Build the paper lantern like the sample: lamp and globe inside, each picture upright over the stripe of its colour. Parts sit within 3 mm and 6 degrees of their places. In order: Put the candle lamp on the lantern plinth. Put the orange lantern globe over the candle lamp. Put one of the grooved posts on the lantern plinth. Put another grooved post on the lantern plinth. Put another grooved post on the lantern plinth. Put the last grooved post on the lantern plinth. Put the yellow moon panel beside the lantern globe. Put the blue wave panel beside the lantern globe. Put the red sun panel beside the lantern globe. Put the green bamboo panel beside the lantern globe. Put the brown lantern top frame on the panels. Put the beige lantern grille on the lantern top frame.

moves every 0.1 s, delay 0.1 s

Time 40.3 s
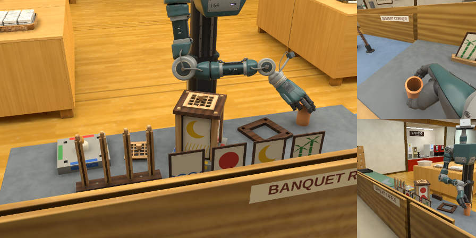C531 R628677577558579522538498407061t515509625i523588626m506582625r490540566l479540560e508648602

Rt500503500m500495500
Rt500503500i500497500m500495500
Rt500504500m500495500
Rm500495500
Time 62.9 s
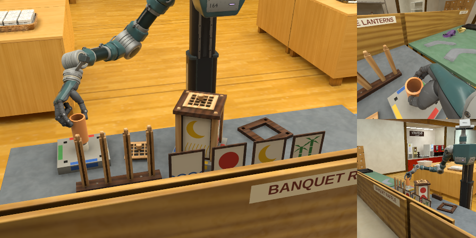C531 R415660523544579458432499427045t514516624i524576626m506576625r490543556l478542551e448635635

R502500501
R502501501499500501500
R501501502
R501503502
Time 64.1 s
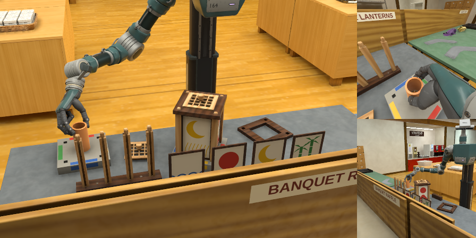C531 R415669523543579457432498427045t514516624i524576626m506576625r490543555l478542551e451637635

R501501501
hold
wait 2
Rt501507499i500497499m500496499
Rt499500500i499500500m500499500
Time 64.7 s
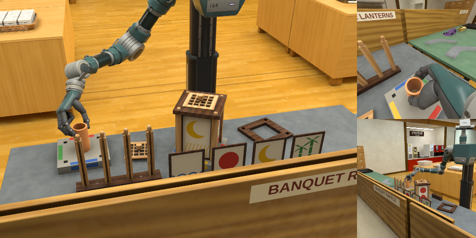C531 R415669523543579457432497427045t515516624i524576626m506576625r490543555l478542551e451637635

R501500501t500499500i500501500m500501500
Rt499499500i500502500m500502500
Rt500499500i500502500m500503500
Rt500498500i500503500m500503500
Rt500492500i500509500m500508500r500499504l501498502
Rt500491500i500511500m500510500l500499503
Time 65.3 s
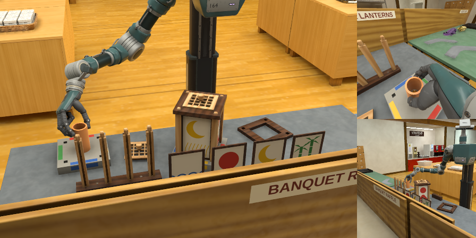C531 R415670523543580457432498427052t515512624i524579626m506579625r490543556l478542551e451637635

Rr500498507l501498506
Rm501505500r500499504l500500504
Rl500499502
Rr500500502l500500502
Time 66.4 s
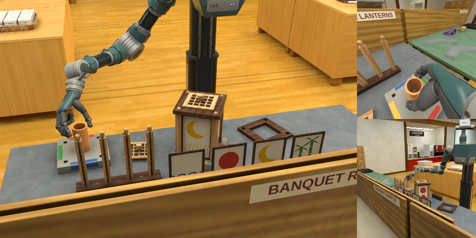C531 R415669523543579457432498427071t515504624i524590626m507589625r490541566l478540559e451637635

R496481506
R496480506
R496484504
R498490502
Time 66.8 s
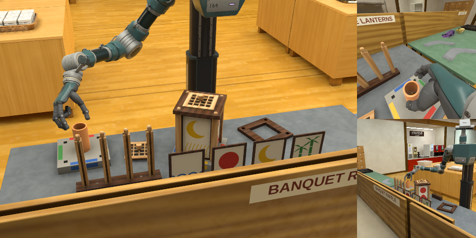C531 R413662525543580457432498427071t515504624i524590626m507589625r490541566l479539560e449635636

hold
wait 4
Rt500499500i498502500m499495499
Rt500494500i496508500m498478491
Rt500488500i493513499m499458469
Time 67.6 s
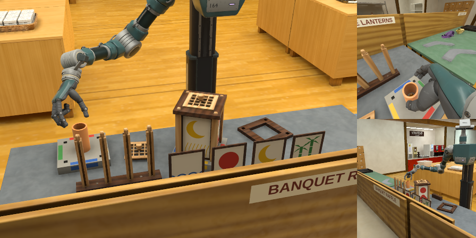C531 R412660525543579457432498427070t515504624i524590626m506589625r490541566l479539560e448635637

Rt500486499i493513498m500461455
Ri495508498m502478460
Rt501495499m501494478
hold
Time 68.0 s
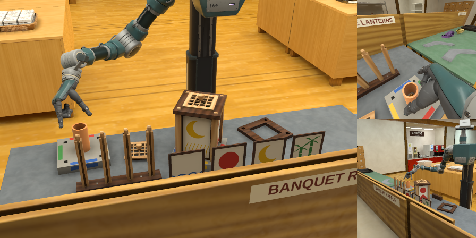C531 R412660525543579457432498427070t514490624i516605624m506544582r490541566l479539560e448635637

Rm500500498
R501498501t500504501i500498501m500500499
R502494500t500510502i500492502
R503489498501501501500t500514501i500489501
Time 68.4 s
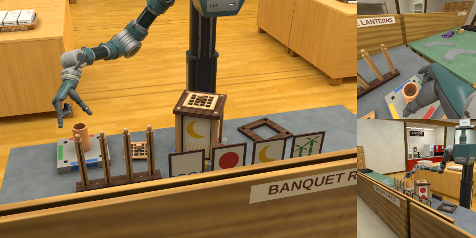C531 R413660525543579457432498427070t515489623i515605624m506544575r490541566l479539560e448635637

R508486491501504502500t500512501i500488501
R515484483502508503500t500508500i500489500
R524483474503512504500i500488500
R530482467504514505500t500502498i500488500
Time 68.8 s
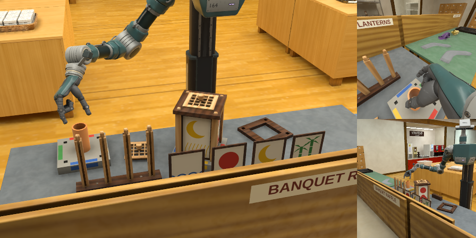C531 R417654520537582456426497433047t515504626i515589626m506544574r490541566l479539560e448635634

R533480463505516505500t500507499i500489500
R533479461506517505500t500511500i500495500
R534479460506518505500t500511500i500495500
R533479461505518504500t500499500i500498500e518494442
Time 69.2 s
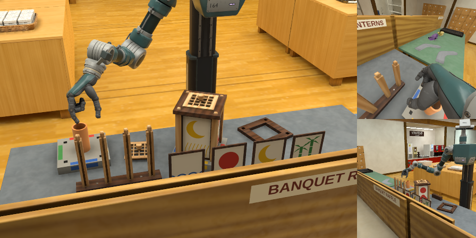C531 R430646504521587456412497452034t515512624i516578626m506544574r490541566l479539560e454638616

R531480465505516504500t500502500i500493499m500500499r500500499l500500499
R527482469505514504500t499500500i500498500m500500499l500501500
R522487475504511502500t500504500m500500501l500501500
R517493481503508501500t500505500m500500501l500500501
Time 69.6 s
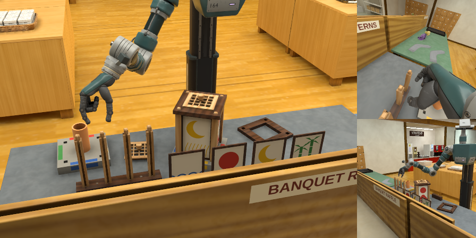C531 R442639488507591460404496473029t515514625i516573625m506544574r490540566l479539559e463635593

R510501489502505501500t501503500i500498500
R505506495t500508499i500492499m500500498r500500499l500500499
R502506499t500502500i500499500m500500499r500500501l500500499
R501502501i499503500m500501500
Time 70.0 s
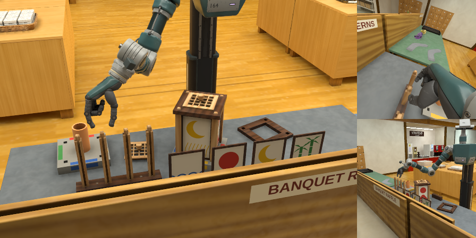C531 R445640484504592462402496479022t515520624i516570625m506543574r490540565l479539559e468632584

Rm500500501l500500501
hold
hold
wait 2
R501502501
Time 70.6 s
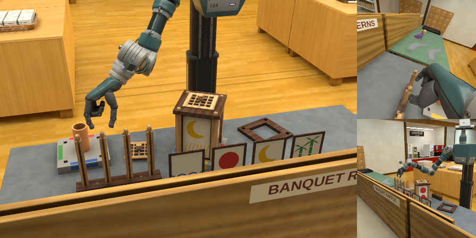C531 R445641484504592462402496479025t515519625i515575625m506543574r490540566l479539560e468633584

R501507500t500501500i500499500
R502512498499500500500
R502514497t500502500i500498500
R502515497499500499500t500505499i500496499m500500499r500500499l500500499
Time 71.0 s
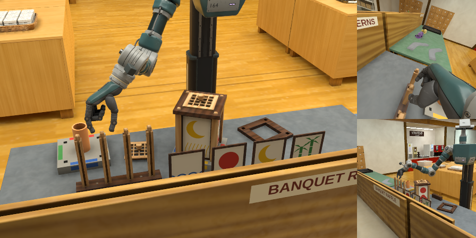C531 R445645483504592461402496479023t515520625i515574625m506543574r490540566l479539560e469633585

R501513497t500503500i500497500m500500501
R501511498t500505500i500495500m500500501
R501508499m500500501l501500500
R501504500t500504500i500495500
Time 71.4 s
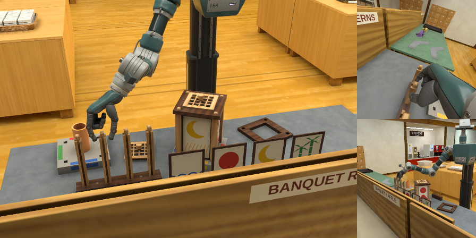C531 R445650481505592461402497479017t515525624i515570625m506543575r490540566l478539559e470634585

Rt500504500i500495500
Rt500504500i500495500
Rt499504500i500495500
Rt499504500i500495500
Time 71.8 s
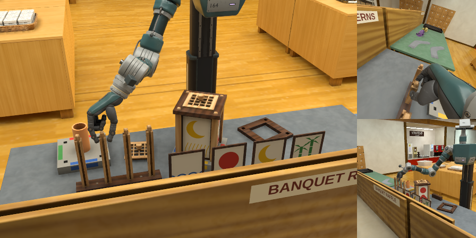C531 R445651481505592461402497479009t515529624i515564625m506543575r490540566l479539559e470635585

Rt500504500i501495500
Rt501505499i501495499
Rt502515495i503485495m500500497r500500498l500500498
Rt503525490i504476489r500500497
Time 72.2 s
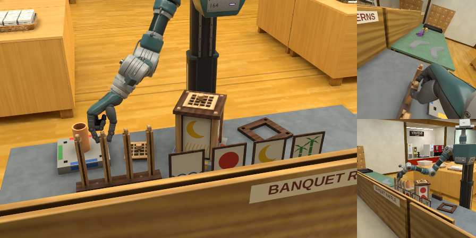C531 R445651481505592461402497479006t515531625i516562626m506543575r490540566l479539559e470634585

Rt503527489i504474488m500500497l500500497
Rt503528489i505473488m500500497r499500497
Rm500500497r499500497l501500498
Rm500500497l501501498
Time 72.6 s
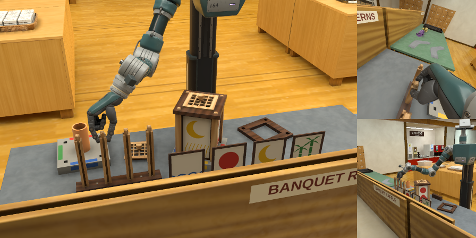C531 R445651481505592461402497479004t515532624i516560625m506543570r490540562l479540556e470634585

Ri505474488m500500497r500500497l500501498
R501497501
R501493501m500500497r500501497l500500498
R501487501
R501483501m500500497r500501498l500501498e494494495
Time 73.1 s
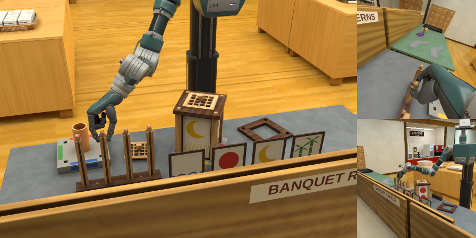C531 R446650481505592461402497479004t515533624i516560625m507544567r490540559l478540554e470634585

R501479501
R500476501
R500478502m500501498r500501499l500501499
R501484502
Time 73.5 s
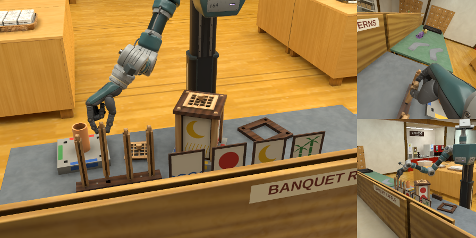C531 R445642481505592461402497479004t515533624i516560625m507544564r490541557l478541552e468632583

R501491501
R501496501
hold
hold
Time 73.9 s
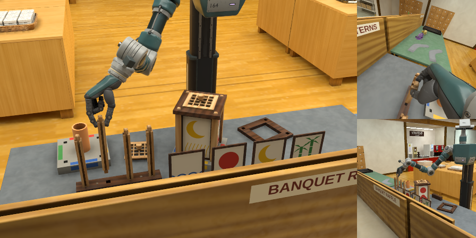C531 R445638481505592461402497479005t515533624i516560625m507545563r490542556l478542551e468631581

hold
hold
R501499502
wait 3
R500494502
R500488502500499500500
R497479504500497500500
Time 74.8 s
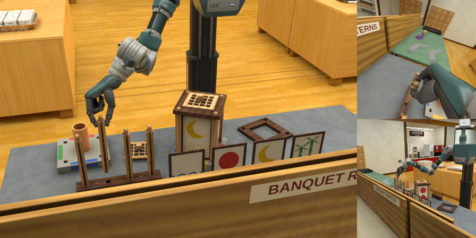C531 R446637481505592461402497479005t515533624i516560625m507545563r490542556l478542551e468631581

R494474508500494500500t505528488r500501499
R488474514500489500500
R483479518500485500500
R480484521500483500500
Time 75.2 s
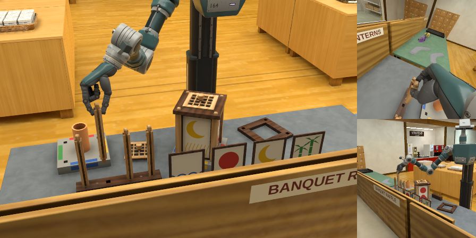C531 R443628484509592461405496470005t516533624i516561625m507545563r490543556l478542551e464629582

R480487521500482500500
R480489521500482500500
R481489521500482500500
R481489522500482499500
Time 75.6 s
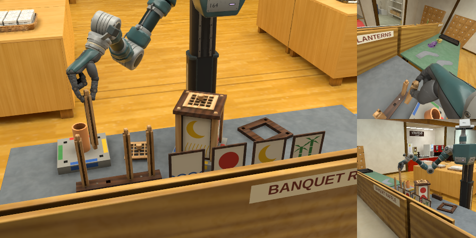C531 R434622493518592465416496446004t516533624i516561625m507545562r490543555l478542551e453628591

R480488521500481500500
R480488521500481500500
R481489521500482500500t503527489
R481489521500482500500
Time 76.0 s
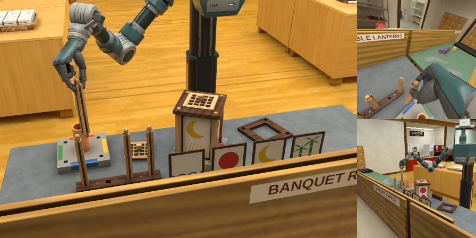C531 R426617502526592471434495425004t516533624i516561625m507545562r490543555l478542551e445625598

R481489521500482500500
R481489521500482499500
R481489521500482499500
R481491522500482500500
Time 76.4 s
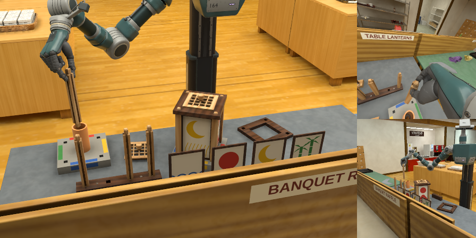C531 R418613511533592479456495410005t516533624i516561625m507545562r490543555l478542551e439621602

R481493522500482500500
R481496521500481500500
R481500521500481500500
R482505521500482500500
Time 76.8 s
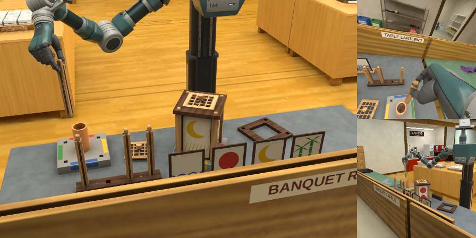C531 R409610520537592488482494402005t516533624i516561625m507545562r490543555l478542551e433614604

R482512521500482500500
R483523521500482500500
R484534520500484500500
R488543516500488500500
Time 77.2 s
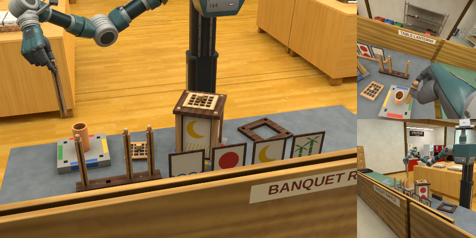C531 R401616529539592498510494401005t516533624i516561625m507545562r490543555l478542551e430609605

R493546511500491500500
R498543507500495501500
R500535504500498501500
R501524503
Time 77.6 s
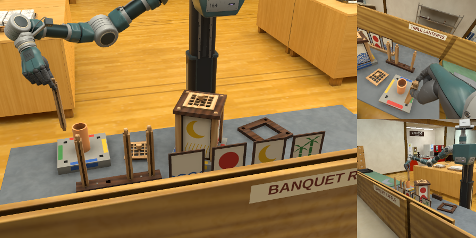C531 R397635533539592503523494403005t516533624i516561625m507545562r490543555l478542551e430611606

R501514502
R501506501
hold
hold
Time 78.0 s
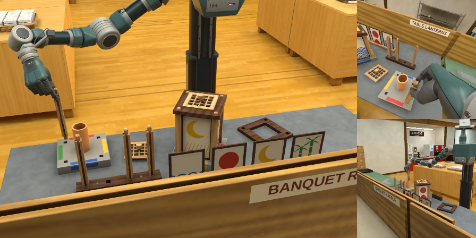C531 R396642534539592504523494403005t516533624i516561625m507545562r490543555l478542551e431613606

Rt502527489
hold
hold
hold
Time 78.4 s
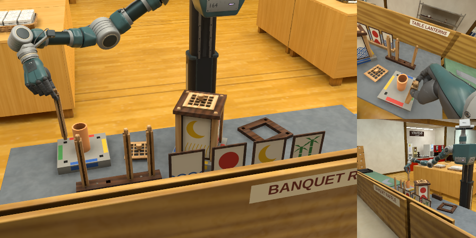C531 R396642533539592504523494403004t516533624i516561625m507545562r490543555l478542551e431613606

R502499501
R502500501499500501500
R502501500498500502500
R502501501
R502503501
